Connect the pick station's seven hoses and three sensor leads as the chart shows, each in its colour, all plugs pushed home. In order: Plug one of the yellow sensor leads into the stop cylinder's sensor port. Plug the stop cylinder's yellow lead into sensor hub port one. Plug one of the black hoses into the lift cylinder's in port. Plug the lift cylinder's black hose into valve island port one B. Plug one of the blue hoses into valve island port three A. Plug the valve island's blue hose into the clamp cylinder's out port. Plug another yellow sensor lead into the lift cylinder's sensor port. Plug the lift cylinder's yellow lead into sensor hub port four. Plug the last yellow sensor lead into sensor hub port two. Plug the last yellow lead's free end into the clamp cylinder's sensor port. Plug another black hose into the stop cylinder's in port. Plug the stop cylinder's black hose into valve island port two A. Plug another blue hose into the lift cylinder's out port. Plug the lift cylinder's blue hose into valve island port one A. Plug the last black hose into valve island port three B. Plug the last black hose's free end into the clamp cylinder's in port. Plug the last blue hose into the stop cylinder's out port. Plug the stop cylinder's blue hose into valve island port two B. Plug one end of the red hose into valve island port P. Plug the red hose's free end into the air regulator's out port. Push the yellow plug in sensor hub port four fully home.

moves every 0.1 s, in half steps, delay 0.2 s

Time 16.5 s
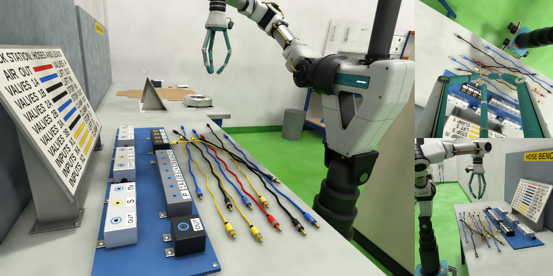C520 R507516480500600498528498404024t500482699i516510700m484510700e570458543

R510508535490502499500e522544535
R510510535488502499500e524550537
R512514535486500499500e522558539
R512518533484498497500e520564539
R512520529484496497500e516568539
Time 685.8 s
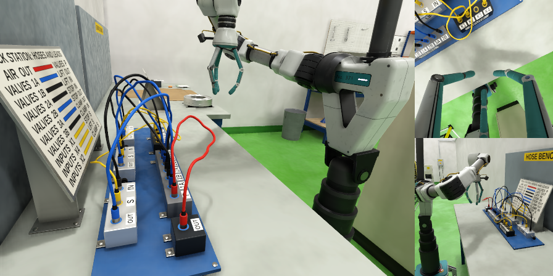C520 R513532456500600500565500576048t500471700i527515699m473515700e533491536

R398514527t500502500i499500500m501500500
R396516526t500509497i492495497m509495497e496506498
R396516526t500501500i498499500m502499500
R396514526t500505499i494497499m506496499
R396514526t500497501i503502501m497502501
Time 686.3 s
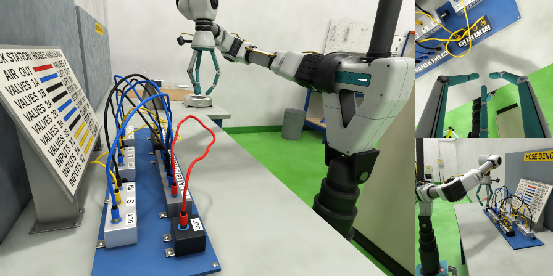C520 R494535462501600500565500576025t500482699i517510699m484510699e532494535

R399520525
R401528521i503502501
R405542515
R411556509
R416566505
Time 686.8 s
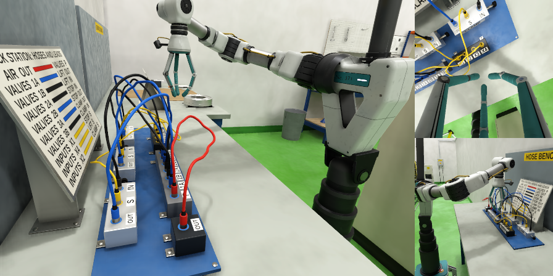C520 R473539467501600500565500576025t500481699i516510699m484510699e528494531

R422574502
R438582501
R454590500
R476586499
R490574499e498524502
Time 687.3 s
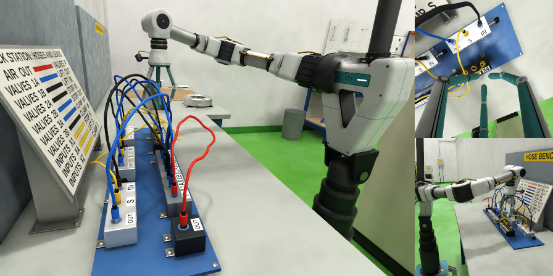C520 R456552469501600500565500576025t500481699i517510699m484510699e522498525

R498554500
R502536500
R502520498
R502508498
hold
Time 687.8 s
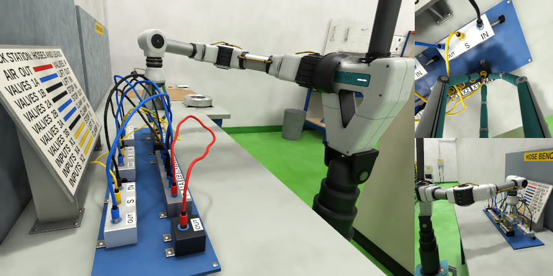C520 R452567469500600500565500576025t500481699i517510699m484510699e522503525

hold
hold
Rt500502500i498498500m502499500
R502498496t500510497i487492496m512493496
Rt500504500i497498500m503498500
Rt500502501i498499501m501499501
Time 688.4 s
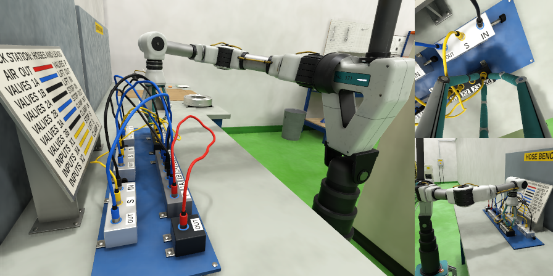C520 R452568469500600500565500576022t500483699i515509699m485509699e522503525

Rt500501501i500500502m499500502
Rt500504501m502499501
Rt500504500i496498500m503498500
Rt500505500i496498500m504498500
Rt500499500i496498500m504498500
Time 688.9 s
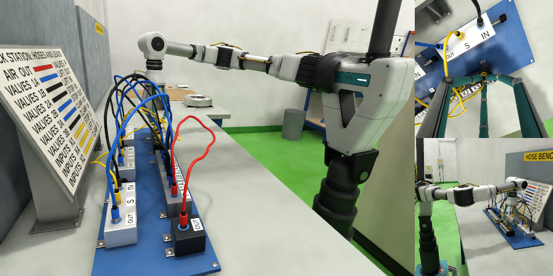C520 R452568469500600500565500576009t500489699i509505699m490506699e522503525

Rt500502499i498499499m501499499
Rt500517493i480488490m519489491
Rt500532485i463478478m536479479
Rt500539479i453473467m546473468
Rm545473469
R502500498t500530485i461476475m538477476
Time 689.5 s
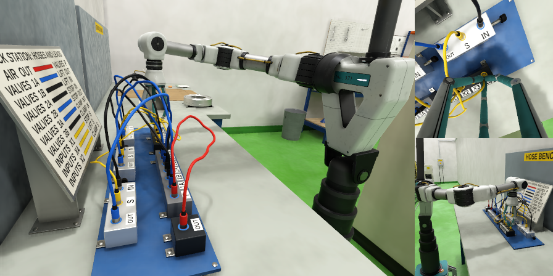C520 R452568469500600500565500576002t500493698i506505699m494504699e522503525

R502502498t500525489i466479480m533480481
R502504498t500527487i464478478m535479479
R502506498t500531485i460475474m539476475
R502508498t500535482i456473470m543474471
R502510498t500536481i454472468m545473469
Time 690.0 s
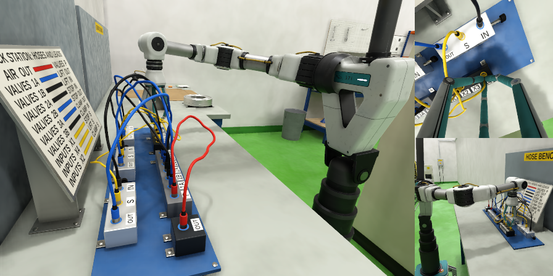C520 R452568469500600500565500576002t500494697i506505699m494505699e522503525

hold
hold
R502514498
R502516500
R502518500
R502520500
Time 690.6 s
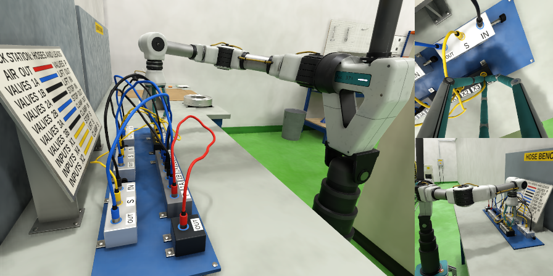C520 R452569469500600500566500576001t500494697i506505699m494505698e521503525

hold
hold
R502514498
R502506498t500535482i454472469m544473470
Rt500524488i466479479m533480480
Rt500502498i491494494m508494495
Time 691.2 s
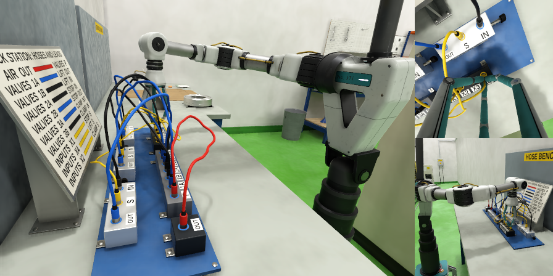C520 R452569469499600500566500576001t500494697i506505699m494505698e521504525

Rt500487502i510504500m490505501
R502504500t500485503i513507502m487507502
Rt500485503i514508503m486508503
R504496500t500495501i506503501m494503501
Rt500501500i501500500m499500500
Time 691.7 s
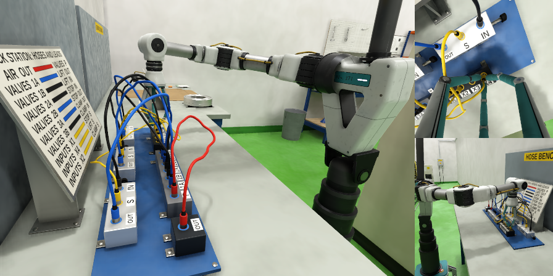C520 R452570469500600500565500576020t500482699i514508699m486508699e521504525

Ri499499500m502499500
R504494498
R502490498i499500500
R502486498
R502484498
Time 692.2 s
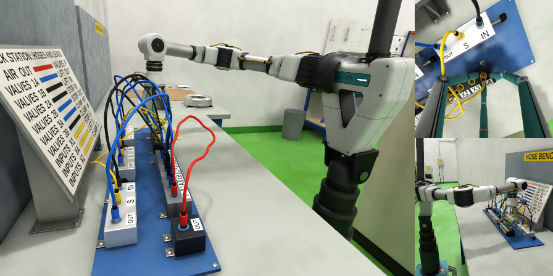C520 R452569469500600500565500576030t500478700i519511700m481511700e522504525

hold
hold
hold
hold
R504494498500488500500t500495500i504502500m496502500
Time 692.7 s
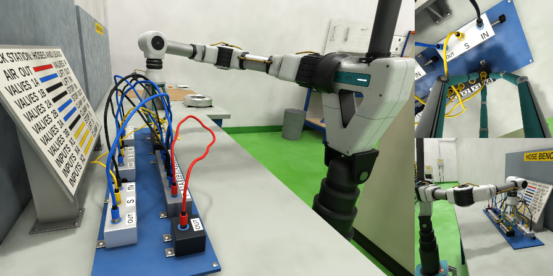C520 R452568469500600500565500576030t500479700i519511700m482511700e522503525

R504492498500474500500t500494500i505503500m495503500
R504484498500462500500
R504474500500460500500
R504456500500470500500
R504440498t500499500i501501500m498501500
R504426498t500493500i506503500m493504500
